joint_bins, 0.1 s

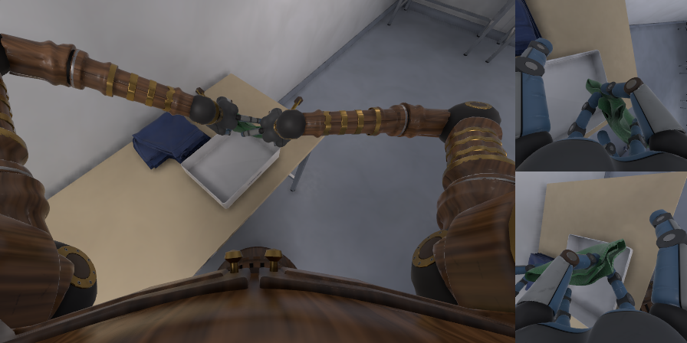R joints 45 74 -110 128 28 -79 -98, 642 -78 1038, 60 10 -80, -79 -14 -60, 8, tips 0 -15 178, 115 0 177, 3 12 176, -116 0 177. L joints 37 98 -124 120 32 -49 -76, 701 86 1039, 58 -21 -79, 79 -11 61, 5, tips 0 13 175, 115 0 177, -1 -11 174, -123 0 175. Torso joints 478. Base. Camera 102 -2 1703, 46 -1 -89, -3 -100 0

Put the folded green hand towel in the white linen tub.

122 125 130 125 128 118 135 0 128 128 128 128 128 128 128 128 128 128 128 128 126 131 125 122 131 140 119 0 128 128 128 128 128 128 128 128 128 128 128 128 128 128 128 128
